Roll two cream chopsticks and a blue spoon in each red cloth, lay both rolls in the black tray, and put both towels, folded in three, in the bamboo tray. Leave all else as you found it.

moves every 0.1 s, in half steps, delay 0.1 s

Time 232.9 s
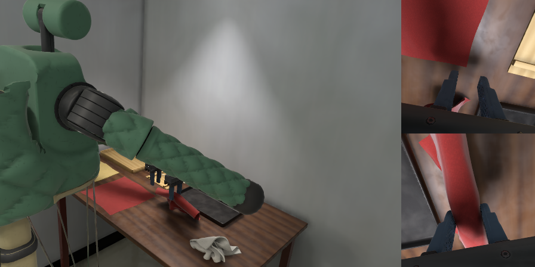C520 R491716605500600500434500425037e552642497 L463719641500600499566500576031e340667671

hold
hold
hold
hold
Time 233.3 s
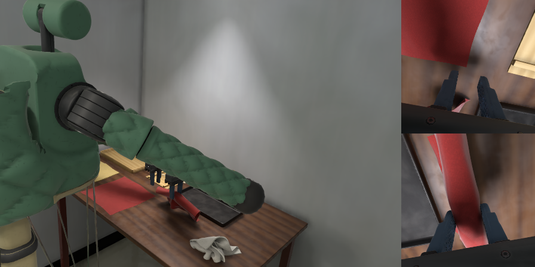C520 R491715606500600500434500425037e552642497 L463719641500600499566500576031e340667671

hold
R506498495
R514498488
R524496486
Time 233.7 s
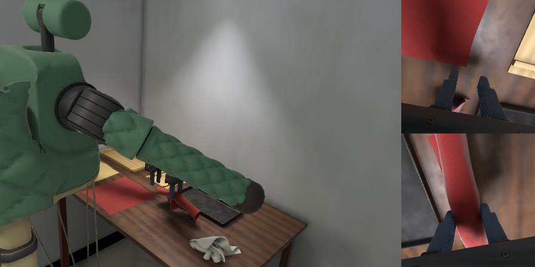C520 R492715605500600500434500425037e552642496 L463719641500600499566500576031e340667671

R530496485
R532498489
R530498492
R527498496
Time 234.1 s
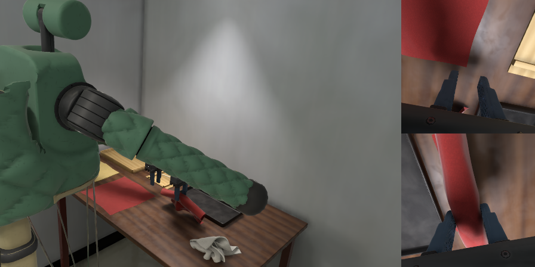C520 R498715603500600500434500425037e554640491 L463719641500600499566500576031e340667671

R527498500
R525502505
R527506509499500498500
R527508514
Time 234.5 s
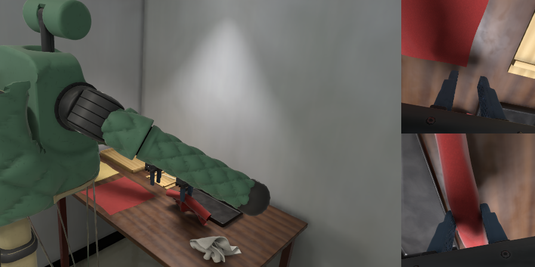C520 R504715603500600500434500425037e555638489 L463719641500600499566500576031e340667671

R523510515
R520512517e499500521
R519512520
R518512522
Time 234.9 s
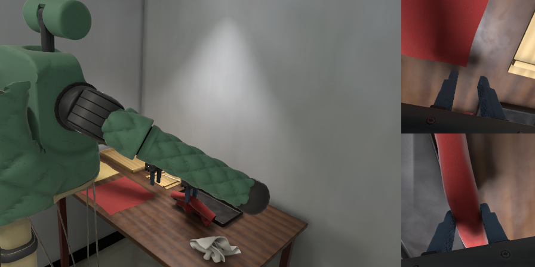C520 R510718606500600500434500425037e555638491 L463719641500600499566500576031e340667671

R517514521
R517512521
R517512521
R518510522
